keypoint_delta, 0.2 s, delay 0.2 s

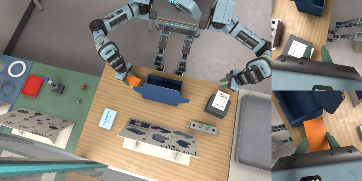R -122 1216 506, 33 93 -18, -48 0 -88, 61. L 423 1160 438, -45 88 13, 28 0 96, 30. Base. Camera 1337, -7 94 33, 100 7 0

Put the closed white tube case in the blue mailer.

R609484486495499501513500514 L500500500
